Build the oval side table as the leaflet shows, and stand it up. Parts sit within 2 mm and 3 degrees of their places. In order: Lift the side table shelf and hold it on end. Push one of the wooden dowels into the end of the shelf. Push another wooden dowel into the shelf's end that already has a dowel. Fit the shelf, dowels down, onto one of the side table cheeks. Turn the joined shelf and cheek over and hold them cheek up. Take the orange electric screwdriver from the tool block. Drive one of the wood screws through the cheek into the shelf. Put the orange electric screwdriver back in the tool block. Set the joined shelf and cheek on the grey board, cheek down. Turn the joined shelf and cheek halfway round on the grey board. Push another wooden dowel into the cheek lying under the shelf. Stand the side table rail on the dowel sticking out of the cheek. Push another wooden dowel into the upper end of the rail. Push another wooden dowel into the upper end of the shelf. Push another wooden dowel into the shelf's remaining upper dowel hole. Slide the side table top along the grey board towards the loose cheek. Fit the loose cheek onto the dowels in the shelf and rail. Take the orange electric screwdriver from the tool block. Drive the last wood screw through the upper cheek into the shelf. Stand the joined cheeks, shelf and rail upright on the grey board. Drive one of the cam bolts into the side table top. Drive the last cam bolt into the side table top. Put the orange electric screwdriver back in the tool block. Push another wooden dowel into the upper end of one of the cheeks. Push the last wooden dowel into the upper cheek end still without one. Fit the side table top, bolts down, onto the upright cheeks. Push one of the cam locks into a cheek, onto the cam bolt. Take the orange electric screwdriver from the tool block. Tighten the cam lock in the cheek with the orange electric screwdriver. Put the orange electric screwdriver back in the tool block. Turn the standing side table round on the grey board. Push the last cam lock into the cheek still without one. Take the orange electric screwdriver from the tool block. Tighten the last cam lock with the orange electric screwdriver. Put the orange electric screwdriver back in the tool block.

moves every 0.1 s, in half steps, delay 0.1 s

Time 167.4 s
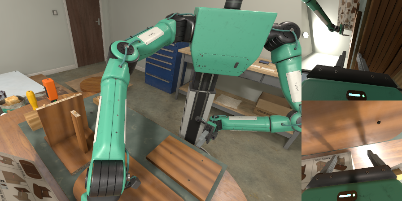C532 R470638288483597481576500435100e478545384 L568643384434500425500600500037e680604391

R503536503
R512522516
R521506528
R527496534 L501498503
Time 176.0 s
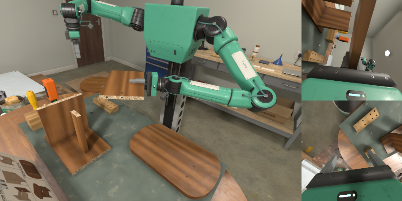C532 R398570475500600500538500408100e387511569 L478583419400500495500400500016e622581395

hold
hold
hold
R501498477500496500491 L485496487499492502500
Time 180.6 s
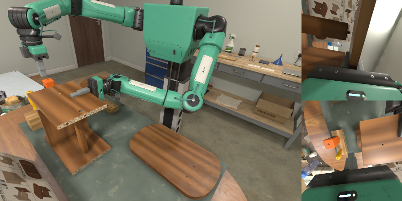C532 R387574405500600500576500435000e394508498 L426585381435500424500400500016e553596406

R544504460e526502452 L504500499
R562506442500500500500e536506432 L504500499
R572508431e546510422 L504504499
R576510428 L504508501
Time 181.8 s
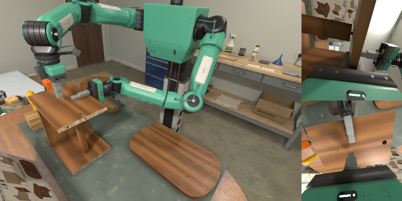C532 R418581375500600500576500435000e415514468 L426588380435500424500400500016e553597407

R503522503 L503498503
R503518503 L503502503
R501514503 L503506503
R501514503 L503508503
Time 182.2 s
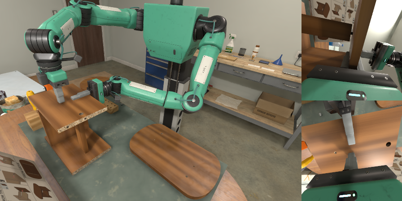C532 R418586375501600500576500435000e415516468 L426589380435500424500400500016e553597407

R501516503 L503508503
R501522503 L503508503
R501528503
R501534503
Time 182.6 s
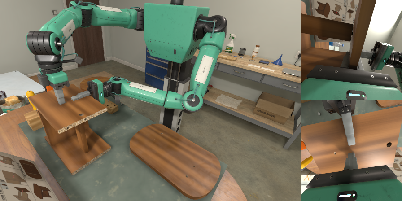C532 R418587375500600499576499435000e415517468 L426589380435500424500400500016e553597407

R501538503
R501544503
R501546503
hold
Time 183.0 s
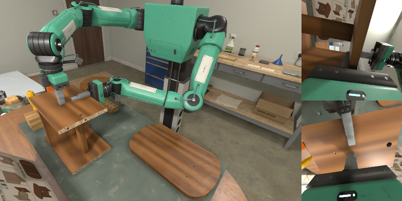C532 R418588375500600499576499435000e415518467 L426590380435501424500400499016e553597407

hold
R501528504
R499510504
R494492513
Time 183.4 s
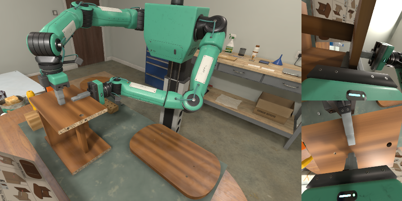C532 R418588375500600500576500435000e415518468 L426590380435501424500400499016e553597407

R488476525
R477474547e467472538
R472488560e458480547 Le499494496
R477506547
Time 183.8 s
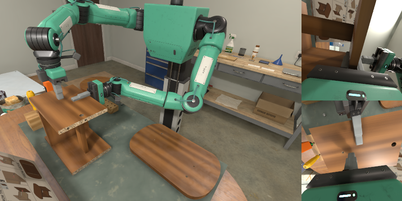C532 R413585383500600500576500435000e407513476 L426590380435501424500400499016e553597407

R488516524
R499520508
R503518503
R503520503
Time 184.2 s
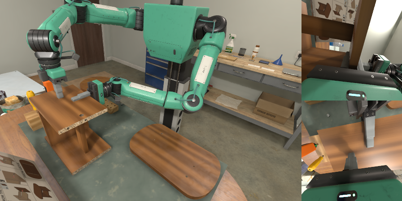C532 R411588386500600500576500435000e405514479 L426590380435501424500400500016e553597407

R503530503
R503538503
R503544503
hold
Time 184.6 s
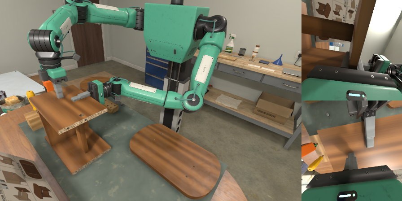C532 R411588386500600499576500435000e405515478 L426590380435500424500400500016e553596407

R503544503
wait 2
R503524503 L503498503
R501502504 L503496503
R496472511
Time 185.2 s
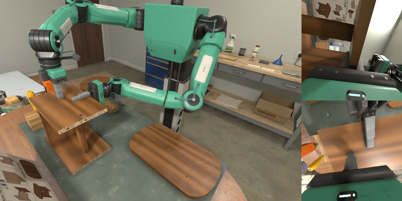C532 R411588386500600500576500435000e405515478 L426590380435500424500400500016e553597407

R484444522500500500500
R466446548
R447472569
R444490570e465492558
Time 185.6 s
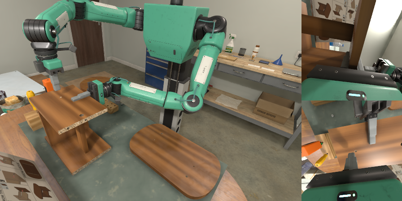C532 R405579393500600500576500435000e399510489 L426590380435500424500400500016e553597407

R453498556500500500513e475494547
R468500540
R478498531500500500540
R487498521500500500536
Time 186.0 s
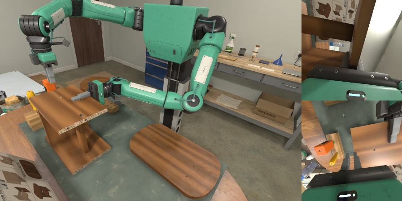C532 R395579404500600499576500435023e394508498 L426590380435500424500400500016e553597407

R491500514500500500532
R490500518
R483500526
R469502538
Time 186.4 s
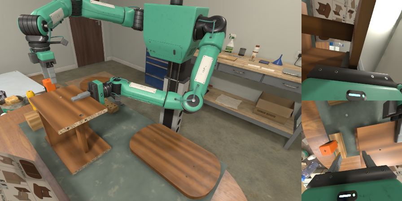C532 R391579408500600499576499435066e392509502 L426590380435500424500400500016e553597407

R456504553
R448510563
R448516565
R460522552e488512532
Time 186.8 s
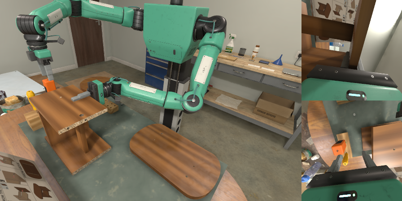C532 R380582420500600499576499435066e387511515 L426590380435500424500400500016e553597407

R477524533e495508517
R491512514
hold
hold
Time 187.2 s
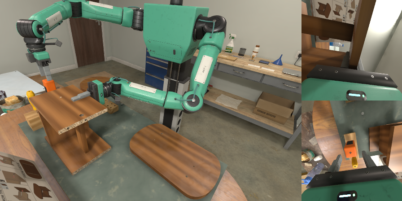C532 R375586426500600500576499435066e386511518 L426590380435500424500400500016e553597407

R504498501
R504498501
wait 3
R506496502
hold
R504498501
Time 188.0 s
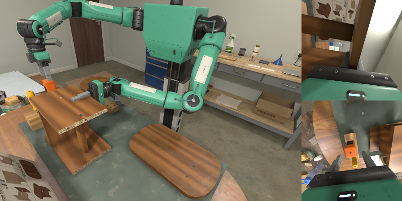C532 R376586426500600500576500435066e386511518 L426590380435500424500400500016e553597407

hold
R503506503
R505522506
R504542508502498501500
R503560505
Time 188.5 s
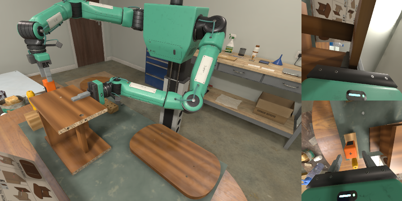C532 R376590426500600500576500435066e386514518 L426590380435500424500400500016e553597407

R503566503
R503566503
R504558501
R504546501
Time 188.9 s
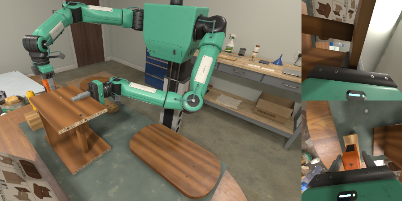C532 R375604427500600501576500436066e386521515 L426590380435500424500400500016e553597407

R503528503
hold
R504498501
R504498501500500500460
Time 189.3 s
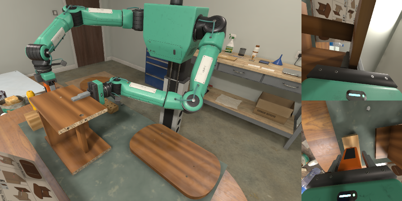C532 R375610427500600500576500435066e386523515 L426590380435500424500400500016e553597407

R504498501500500500460
R504498501500500500460
R504498501500500500460
R504494501500500500490
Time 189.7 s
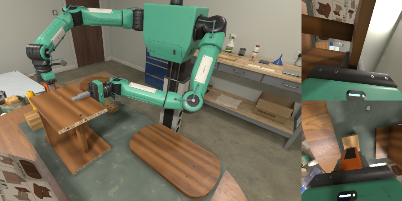C532 R375610427500600500576500435042e386523515 L426590380435500424500400500016e553597407

R504478501499500502490
R504454501499500502490e501478496
R504430501e502464501
R505418504
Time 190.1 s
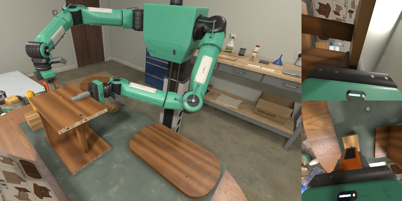C532 R376604427500600500576501435042e386518516 L426590380435500424500400500016e553597407

R515418507
R531428514
R560452528
R582474539
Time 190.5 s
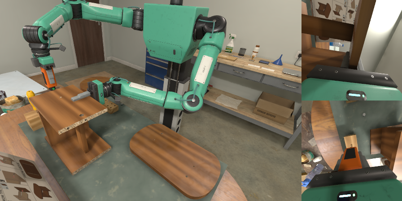C532 R380588429499600500576500435042e385511522 L426590380435500424500400500016e553597407

R591492544
R593502544e498492520 L504496501
R593510544e499492516
R594516542
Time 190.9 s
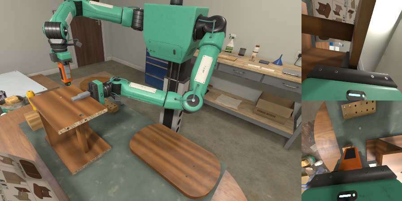C532 R399588438499600500576500435042e384509529 L426590380435500424500400500016e553597407

R592520542
R590520541
R591520544
R591516544e502502488
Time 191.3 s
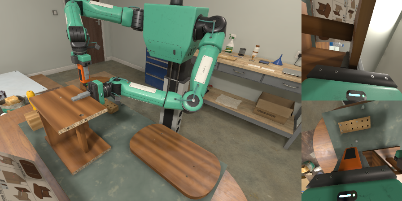C532 R419593447500600500576500435042e384511530 L426590380435500424500400500016e553597407

R588510541e504498480
R579506536500502500500e502504482
R562504530e504504480
R543502522
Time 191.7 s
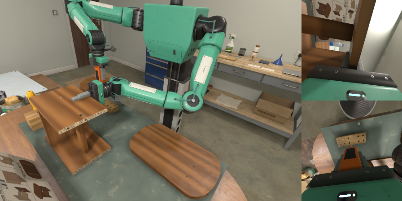C532 R438596456500600500576500435042e384511526 L426590380435500424500400500016e553597407

R524498512
hold
hold
hold
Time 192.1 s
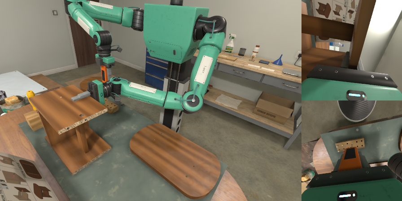C532 R440597458500600500576500435042e384511526 L426590380435500424500400500016e553597407

hold
R506500500
R508504501
R506510500
R504514501
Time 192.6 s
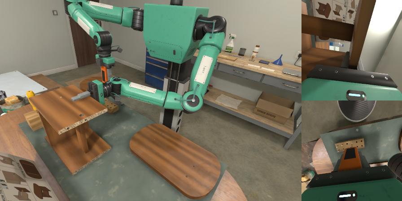C532 R441598458500600500576500435042e384512525 L426590380435500424500400500016e553597407

R504512501
R504508501
R504506501
R504506501
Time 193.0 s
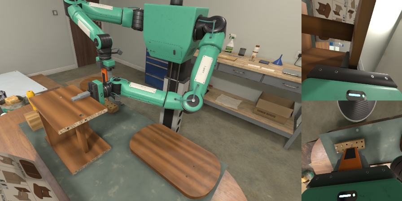C532 R441601458500600500576500435042e384513524 L426590381435500424500400500016e553597407

hold
hold
hold
hold
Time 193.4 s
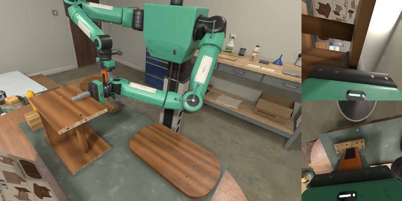C532 R441602458500600500576500435042e384514524 L426590381435500424500400500016e553597407

R504496501
R504490501
R504482501
R504476501
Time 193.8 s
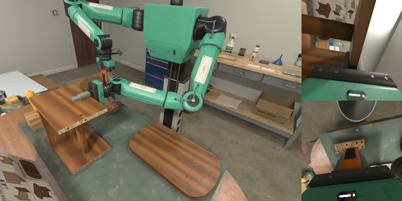C532 R441601458500600500576500435042e384513524 L426590381435500424500400500016e553597407

R504464501
R503452499
R496442486e507468498
R489434469
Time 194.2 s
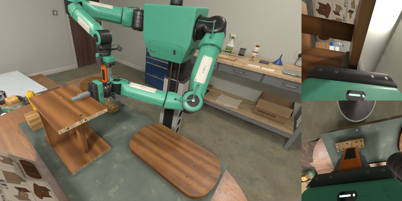C532 R441593457500600500576500435042e385508526 L426590381435500424500400500016e553597407

R482426450
R478424438
R476422436
R476422436500500500500e517464466
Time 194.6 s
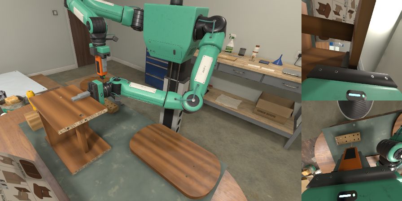C532 R436577446500600500576500435042e387502522 L426590380435500424500400500016e553597407

R476422436
R477420434500500500500
R474420435
R476420436
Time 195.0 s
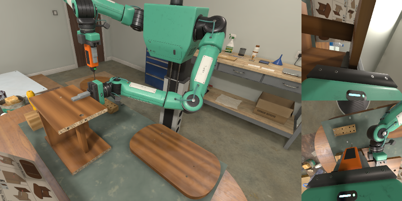C532 R429558429501600501576500435042e391495514 L426590381435500424500400500016e553597407

R476422436
R476424436e528472450
R474428431e533474443
R471436426e536484434
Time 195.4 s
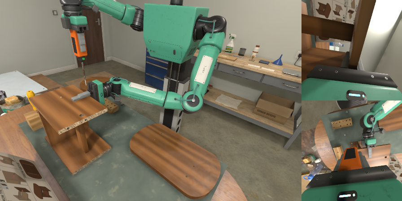C532 R422542414501600501576500435042e397489504 L426590380435500424500400500016e553597407

R470458417500500500500e539498424
R465480411e544508415
R465508413e544522415
R469526421e543532419
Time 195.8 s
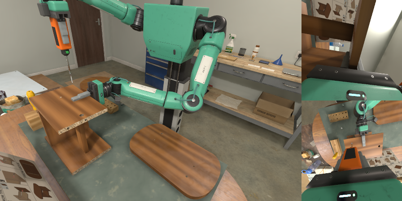C532 R415536397502600501576500435042e406490488 L426590380435500424500400500016e553597407

R477528440499500502500e536532434
R487518462e528524452
R495508484e517514472
Re509508484
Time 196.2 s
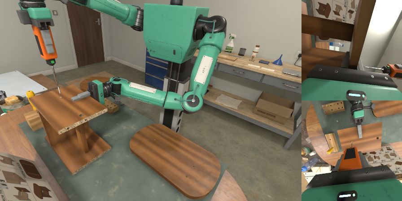C532 R411542385501600502576500435042e411494479 L426590380435500424500400500016e553597407

hold
R503496503
hold
hold
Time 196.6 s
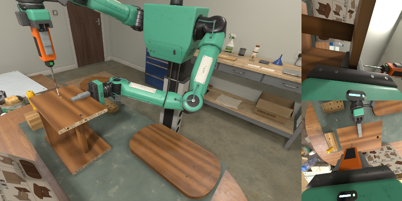C532 R410542385501600501576500435042e411494479 L426590380435500424500400500016e553597407

R506498506
R507500511
R506504508
R505508504
R504514501
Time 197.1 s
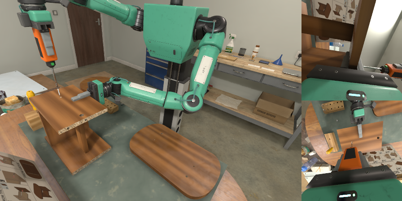C532 R411544386501600501576500435042e410495480 L426590380435500424500400500016e553597407

R504518501
R504518501
R503514503
R503508503
